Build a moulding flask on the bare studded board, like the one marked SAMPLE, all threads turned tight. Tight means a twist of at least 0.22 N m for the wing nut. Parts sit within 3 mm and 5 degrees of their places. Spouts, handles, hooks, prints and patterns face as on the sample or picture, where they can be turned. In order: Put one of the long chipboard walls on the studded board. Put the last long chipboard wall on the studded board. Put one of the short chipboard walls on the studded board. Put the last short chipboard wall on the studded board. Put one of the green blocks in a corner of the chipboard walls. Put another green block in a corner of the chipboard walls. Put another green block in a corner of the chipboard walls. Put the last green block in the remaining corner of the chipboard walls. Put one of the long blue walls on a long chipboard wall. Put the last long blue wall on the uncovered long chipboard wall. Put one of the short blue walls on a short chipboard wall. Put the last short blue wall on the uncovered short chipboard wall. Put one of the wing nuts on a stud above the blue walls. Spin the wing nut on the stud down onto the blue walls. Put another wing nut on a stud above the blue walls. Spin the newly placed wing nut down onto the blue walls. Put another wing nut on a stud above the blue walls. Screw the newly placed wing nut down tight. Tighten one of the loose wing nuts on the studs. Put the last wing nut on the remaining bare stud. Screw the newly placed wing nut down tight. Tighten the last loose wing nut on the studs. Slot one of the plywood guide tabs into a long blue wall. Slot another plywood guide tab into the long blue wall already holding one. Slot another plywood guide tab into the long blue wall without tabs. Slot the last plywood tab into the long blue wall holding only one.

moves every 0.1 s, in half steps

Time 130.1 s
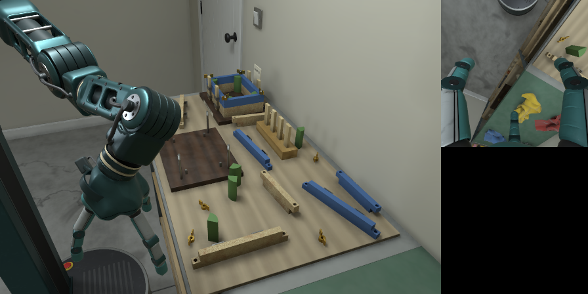C534 R459614341500600500594500533148t500416653i573542653m427542653e429557393

hold
R500494500
R500480500e500482500
R500464500e500466500
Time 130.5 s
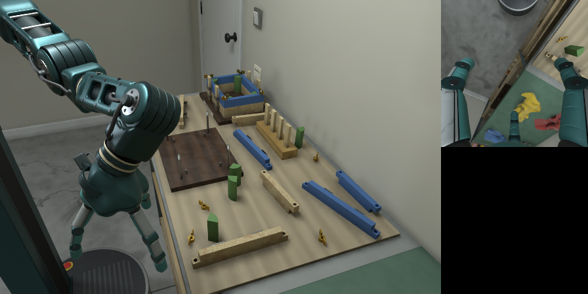C534 R459611341500600500594500533148t500416653i573542653m427542653e429556393

R500456500e500460500
R499458501e500464500
R499468501e500466500
R499486501e500476500
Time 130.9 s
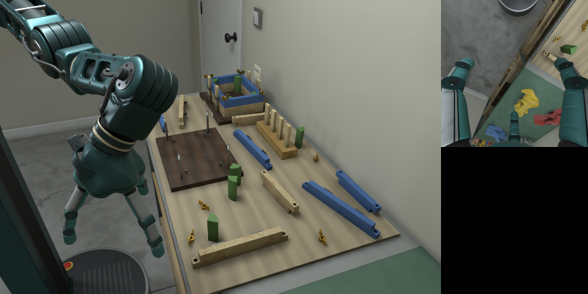C534 R459603341500600500594500533148t500416653i573542653m427542653e429547393

hold
hold
hold
hold
R500498500 B499500499
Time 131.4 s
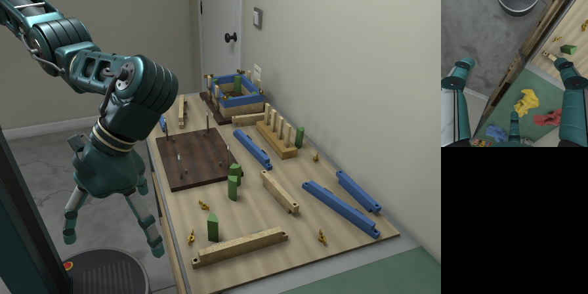C534 R459603341500600500594500533148t500416653i573542653m427542653e429546393

B493500490
B480500474
B466501456
R486496492 B458502445
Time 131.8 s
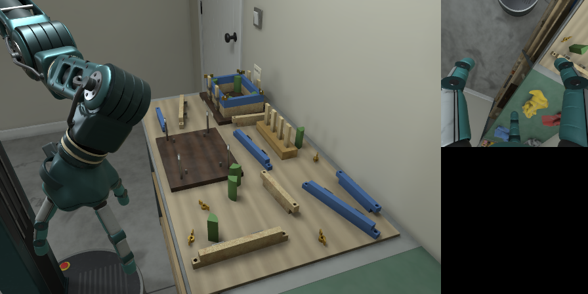C534 R446604332499600499596501527148t500416653i573542653m427542653e417546386

R480496489 B458502444
B463502453
B475501469
R519500512 B492500487
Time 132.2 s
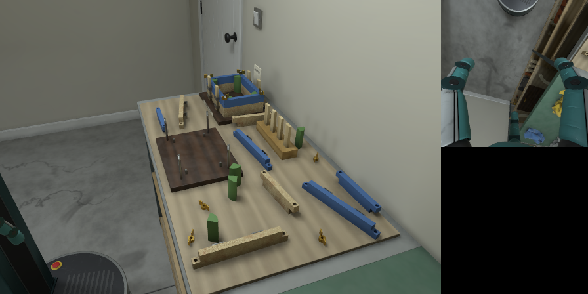C534 R410603314501600500599499513148t500416653i573542653m427542653e392546372

R525502512 B510500492
B527500482
B541499468
R503502494 B549498458
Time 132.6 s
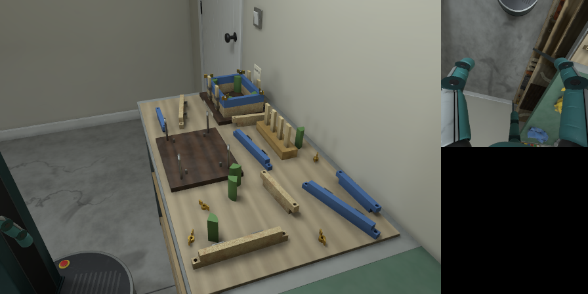C534 R414603312500600500600500507148t500416653i573542653m427542653e399546370

B551498456
B547499462
B536499471
R497498503 B521500482
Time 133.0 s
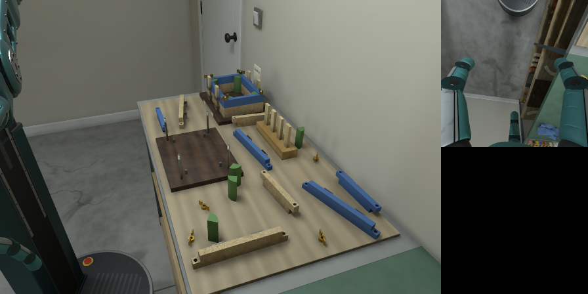C534 R419603304500600500600500496148t500416653i573542653m427542653e410546364

R493498505
hold
hold
R496498499
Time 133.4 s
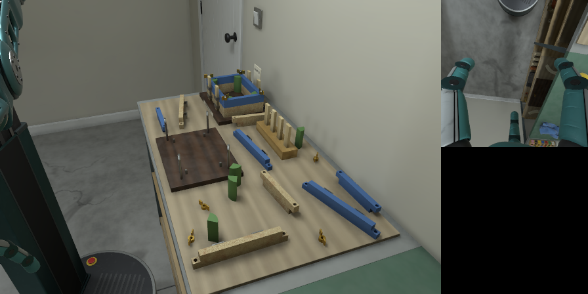C534 R417603303500600500600500494148t500416653i573542653m427542653e411546363

hold
hold
hold
hold
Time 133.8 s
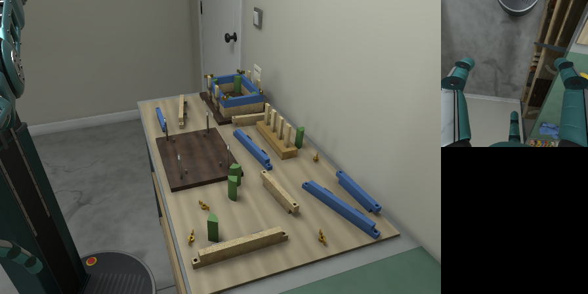C534 R419604303500600500600500494148t500416653i573542653m427542653e411546363

hold
hold
hold
B501500499
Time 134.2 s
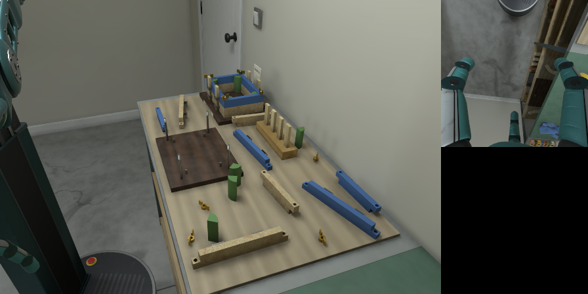C534 R418603303500600500600500494148t500416653i573542653m427542653e411546363

B502500499
B503500498
B504500496
B505500495
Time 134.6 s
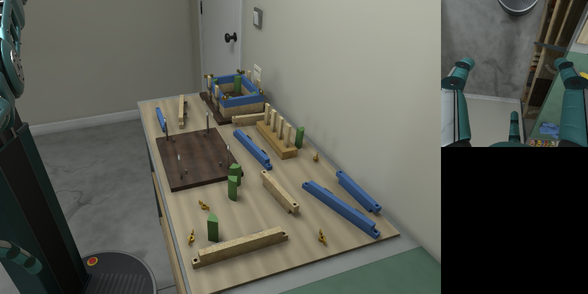C534 R419603302500600500600500494148t500416653i573542653m427542653e412546363

B506500495
B507500494
B508500493
B508500493
